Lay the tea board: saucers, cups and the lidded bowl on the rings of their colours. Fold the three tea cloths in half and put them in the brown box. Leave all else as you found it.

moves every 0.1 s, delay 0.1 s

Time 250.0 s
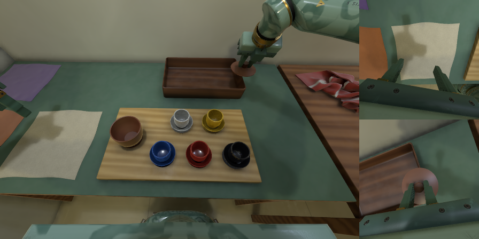C557 R559577365506592539599499487022e607524291 L386575309500600500596500473073e362533242 E500556

R457496473500493501500
R458496473500492501500
R457496473499492500500
R458496473499493500500
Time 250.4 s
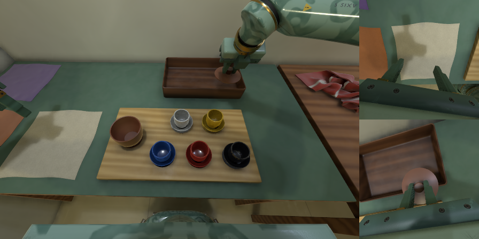C557 R542576354501592540600500497022e603522293 L386575309500600500596500473073e362533242 E500556

R458496473500493500500
R458496473500492501500
R458497474500490501500
R458498474500489500500
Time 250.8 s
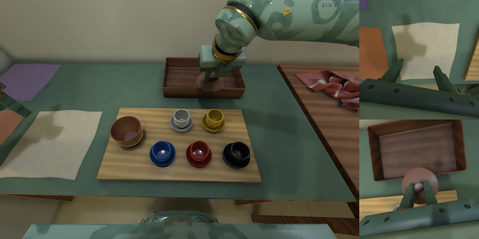C557 R524575343497592539600500508022e596520297 L386575309500600500596500473073e362533242 E500556

R457499473500489500500
R457499473500489501500e474501510
R458499473500488501500e472504510
R458499473500488500500e470502509
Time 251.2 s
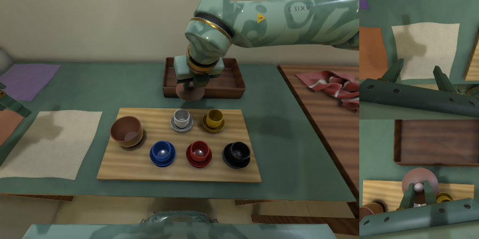C557 R507575332491592539597500524022e585519302 L386575309500600500596500473073e362533242 E500556

R458499473500488500500e468498507
R458498473500489501500e467497505
R458498473500489501500e467501505
R458499473499488501500e465500503
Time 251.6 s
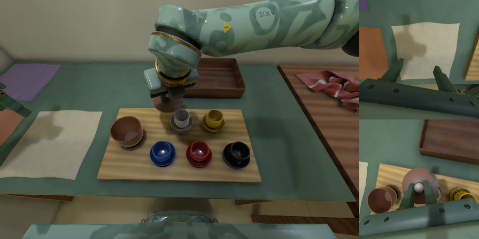C557 R489574321485592537592500539022e572518305 L386576310500600500596500473073e362533242 E500556

R459500474499488500500e465501502
R461498475500489500500
R466499477500491501500
R470498480500492501500
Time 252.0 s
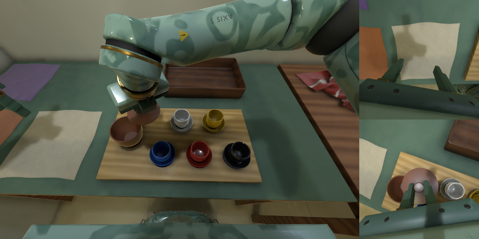C557 R475574312480592533585500552022e557518305 L386575309500600500596500473073e362533242 E500556

R475499483500493501500
R478499486501494500500
R483499489500495500500
R488499492500496500500
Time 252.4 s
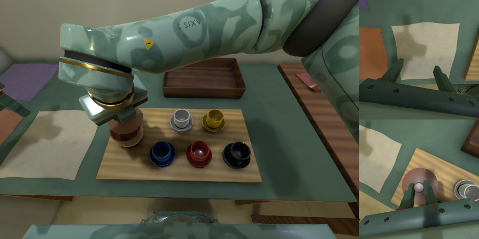C557 R463574305476592531580500561022e547518304 L386575309500600500596500473073e362533242 E500556

R494499495
hold
hold
hold
R501505500
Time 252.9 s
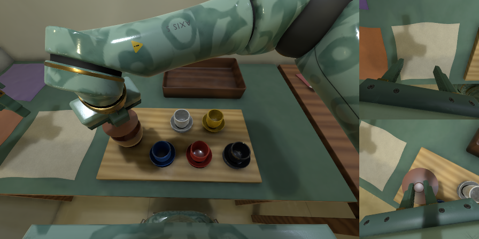C557 R460574303475592530577500563022e544518304 L386575309500600500596500473073e362533242 E500556

R501511500
R500512500
R500509500
R500505500
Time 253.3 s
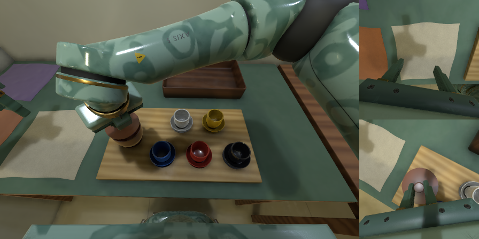C557 R460578303475592530577500563022e544520304 L386575309500600500596500473073e362533242 E500556

hold
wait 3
R500501500
R500502500
R501502499
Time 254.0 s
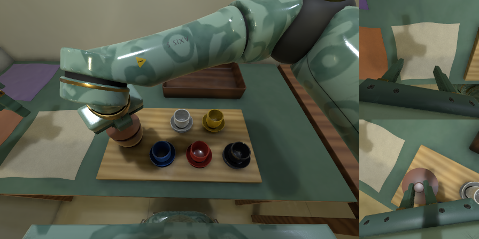C557 R460579303475592530577500563022e543521304 L386575309500600500596500473073e362533242 E500556

R501502499
hold
R500501500
R500501499
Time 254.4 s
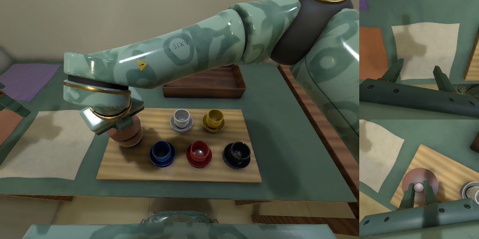C557 R460580303475592530577500563022e543521304 L386575309500600500596500473073e362533242 E500556

R500501499
R500501499
R500501500
R500501500
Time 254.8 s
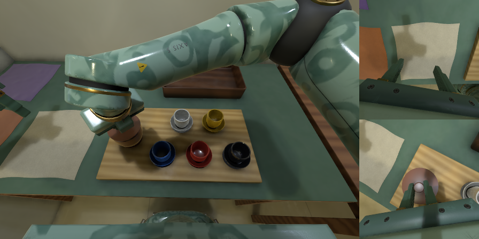C557 R460581303475592530577500563022e543522304 L386575309500600500596500473073e362533242 E500556

R500501500
R500501499
R500501499
R501501499
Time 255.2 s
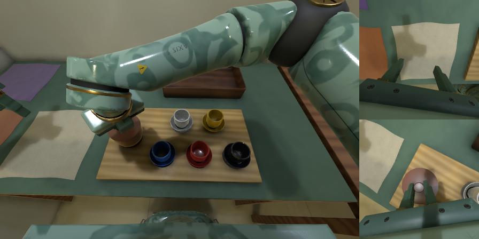C557 R460582303475592530577500563022e543522304 L386575309500600500596500473073e362533242 E500556

R501501500
R500502500
R500499499
hold
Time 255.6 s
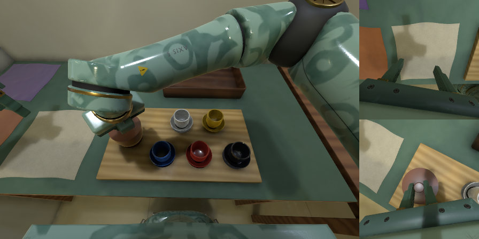C557 R460582303475592531577500563022e543522304 L386575309500600500596500473073e362533242 E500556

hold
hold
R500499500
hold
R500500500500500500524
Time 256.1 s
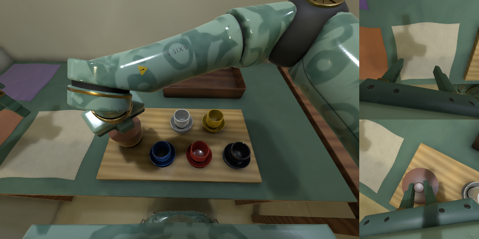C557 R460582303475592530577500563022e543522304 L386575309500600500596500473073e362533242 E500556

hold
hold
hold
hold
R501493499
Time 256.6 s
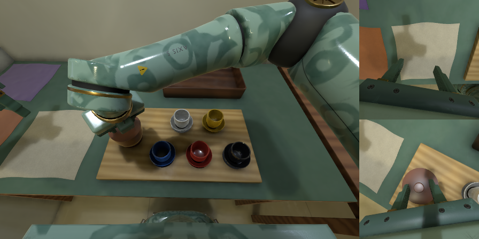C557 R460582303475592530577500563046e543522304 L386575309500600500596500473073e362533242 E500556

R502484498
R504474496
R505468496
R510471498499504501500
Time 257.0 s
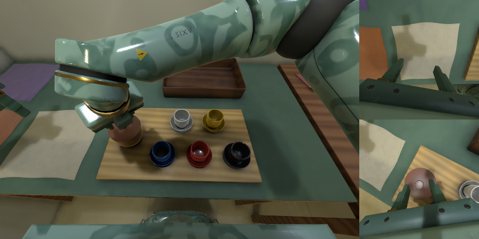C557 R461575302475592530577500563046e544519304 L386575309500600500596500473073e362533242 E500556

R516478501498510501500
R522488503496515501500
R525495505496518501500
R526498505496519501500
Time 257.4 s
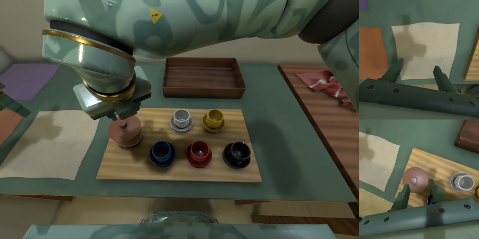C557 R468567303478593531586504551046e549513303 L386575309500600500596500473073e362533242 E500556

R527499505496519501500e519504503
R527499505495519501500
R527500506495519501500
R526499506496519501500
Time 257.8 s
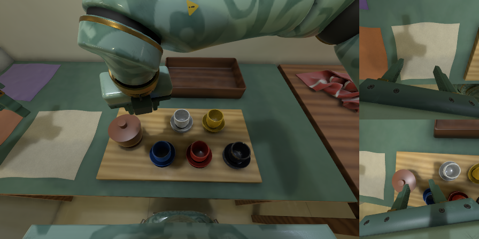C557 R479566305485594530597508525046e557514304 L386575309500600500596500473073e362533242 E500556

R526499505496519501500
R526499505496519501500
R526500505495519501500
R527499505495519501500
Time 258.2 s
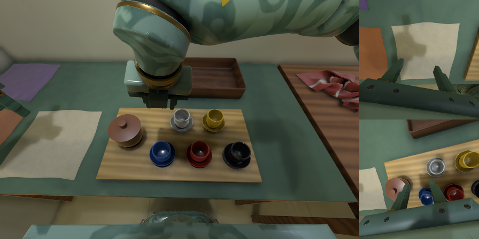C557 R490566307490596528599511497046e566514304 L386575309500600500596500473073e362533242 E500556

R527499505496518501500
R527499505496518501500
R526499505496519501503
R526499505496519501500
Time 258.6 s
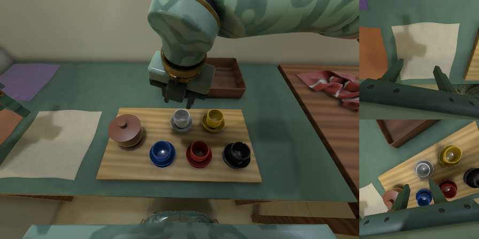C557 R501566310495597524595512470046e575515303 L386575309500600500596500473073e362533242 E500556

R526499505496519501500e521506496
R526499504495519501500e520508496
R526500504495519501500
R526500505496518501500
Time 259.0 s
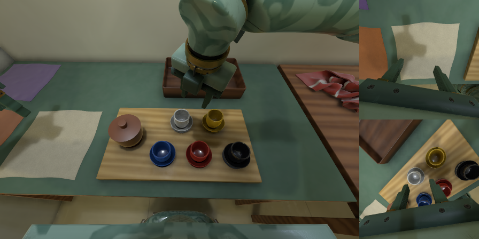C557 R510566312498598519584512447049e584518302 L386575309500600500596500473073e362533242 E500556

R526499505496518501500
R526499504496519501500
R526499504496519501500
R526499505496519501500
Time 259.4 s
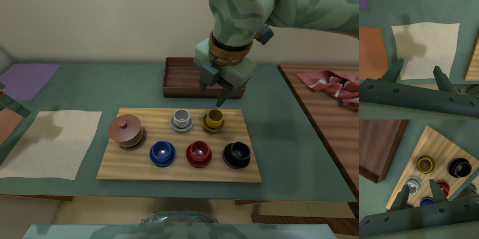C557 R522566314501599513564509424049e593519299 L386575309500600500596500473073e362533242 E500556

R526499505495519501500
R524499504496518501500
R522499504496516501500
R520499503497515501500
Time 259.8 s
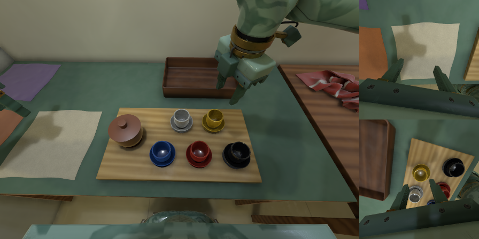C557 R533566316501600506541505409049e601521295 L386575309500600500596500473073e362533242 E500556

R519499503497514500500
R516499502497511500500
R513499502498509500500
R510499502499508501500
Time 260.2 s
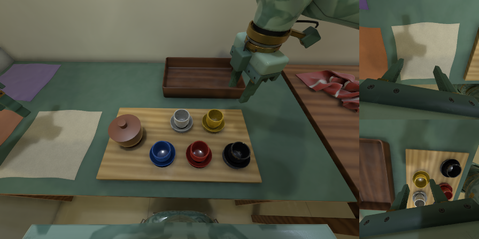C557 R540565317501600502524501403049e606522291 L386575309500600500596500473073e362533242 E500556

R508499501499506501500
R505499501499503500500
hold
hold
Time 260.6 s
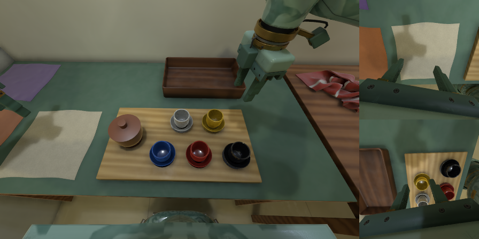C557 R543565318500600500517500401049e608523290 L386575309500600500596500473073e362533242 E500556

R500500499500500500500
hold
E512496
E539489
E573479
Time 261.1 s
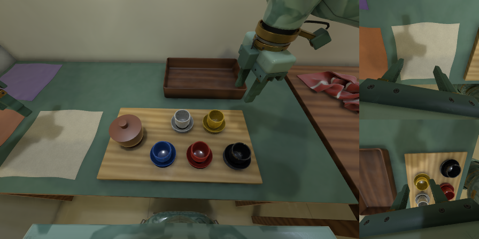C556 R544565317500600500515500401049e609523287 L388575311500600500596500471073e362533245 E501556

E602470
E617466
E611468
E586475
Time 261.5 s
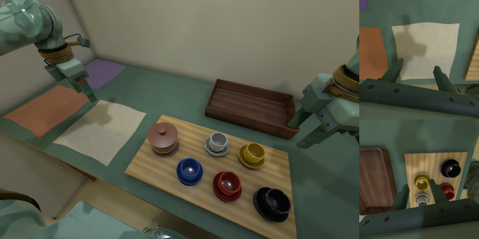C550 R574567290500600500475500403049e622525238 L428577347500600500577500436073e378535296 E524549

hold
hold
hold
hold
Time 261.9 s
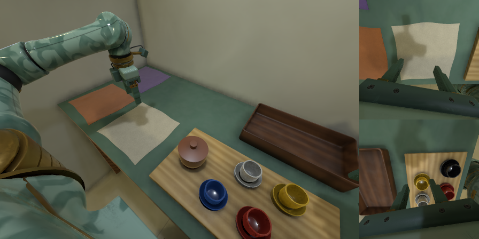C546 R585569271500600500453500411049e620526209 L456579360500600500560500420073e396536321 E537545

hold
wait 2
R494500503500508500500 L501499498500502500500
R489500506500516500500 L503499496500505500497
R487500508500520500500 L505499494500507500500
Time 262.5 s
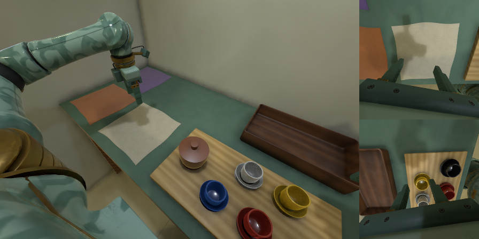C546 R585569271500600500449500414049e620526209 L457579360500600500559500419073e397536322 E538545

R487500508500520500500 L506499492500509500500
R487500508500520500500 L508499490500511500500
R487500508500520500503e495507516 L508499489500512500500
R487500508500520500500e496508514 L509499489500513500500
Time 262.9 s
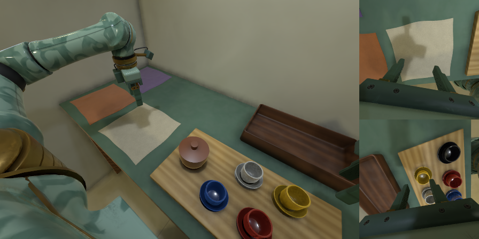C546 R580569274500600500429500429049e618528215 L459578357500600500550500413070e397536323 E538545

R487500507500520500500e495507515 L510499489500514500497
R487500507500520500500 L510498488500514500500
R487500508500520500500 L510498488500514500500
R486500508500519500500 L510498488500514500500
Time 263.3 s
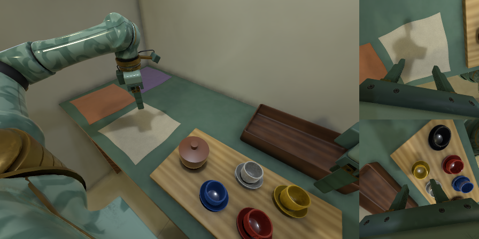C546 R575569277500600500412500453052e616530221 L463578353500600500532500405067e398536324 E538545

R486500507500519500500 L510499488500514500497
R487500508500520500500 L510499488500514500500
R487500508500520500500 L510499488500515500500
R487500508500519500500 L509498488500515500500
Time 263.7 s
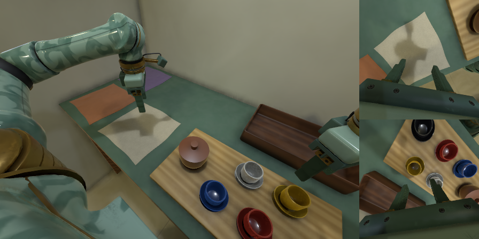C546 R569569281500600500401500483052e613532227 L468577347500600500510500400064e400536325 E538545

R487500508500519500500 L509498488500514500500
R487500507500520500500 L510498488500514500500
R487500507500520500503 L510499488500514500496
R487500508500520500500 L510499488500514500500
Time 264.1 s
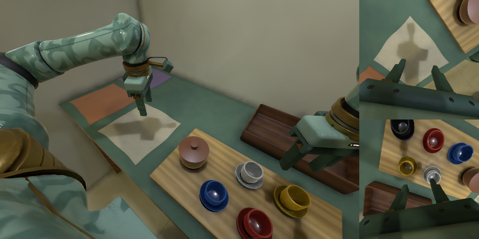C546 R563569285500600500401500512052e610534233 L472577342500600501489501401064e403536327 E538545

R487501508500520500500 L510499488499514500500
R487501507500519500500 L510498488499514500500
R487500508500519500500 L510498488500514500500
R486500507500520500500 L509498489500513500500
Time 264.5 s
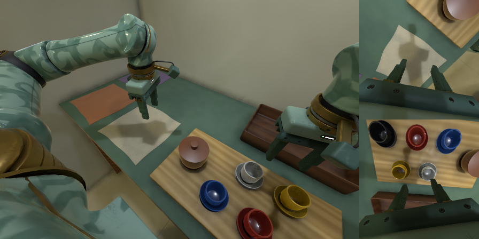C546 R559569288500600500407500537055e606536238 L476577338500600500471500404060e406536329 E538545

R485501506500520500500e490502511 L508499490500512500496
R485502505500519500500e491498509 L508499491500511500500
R485502505500519500500e491498509 L507499491500510500500
R485502504500520500500 L506499492500509500500
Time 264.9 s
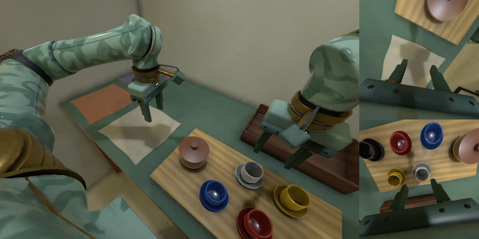C546 R552570291500600500423500564055e602537243 L480576334500600500452500412056e409537332 E538545

R485502504500520500500 L505499493500508500500
R485502504500520500500e491501509 L505499494500507500500
R485502504500520500500e491497508 L504499495500506500500
R485501504500520500500e490499509 L503499496500504499500
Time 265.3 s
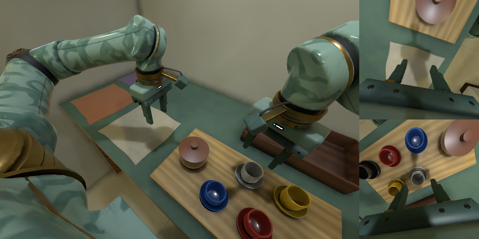C546 R546571293500600499445501583055e598537247 L482576331500600500442500419056e412537333 E538545

R484502504500519500500e489503509 L502499497500503499500
R484502504500519500500e489501509 L501500498500502500500
R484502504500519500500e490500508
R485502504500520500500
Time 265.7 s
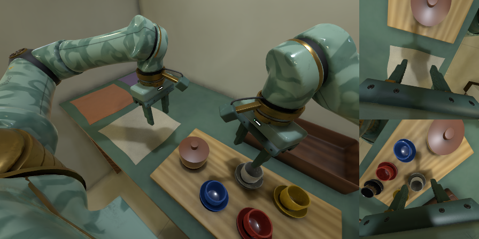C546 R540572295500600500471501596055e594537251 L483576330500600500438500422056e413537333 E538545

R485502505500520500500
R484502505500520500500e488501508
R485502504500520500500e489500507
R485502504500520500500e489502507
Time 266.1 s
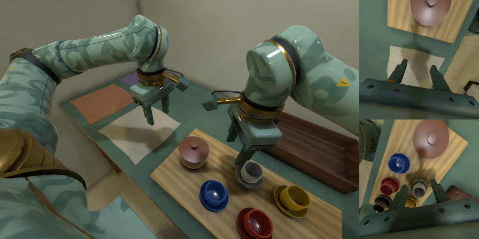C546 R533573297500600499499501600055e589538254 L483576330500600500438500422056e413537333 E538545

R485502504500519500500e488502507
R484502504500519500500e488499507
R484501504500520500500 L499499499
R485502504500520500500
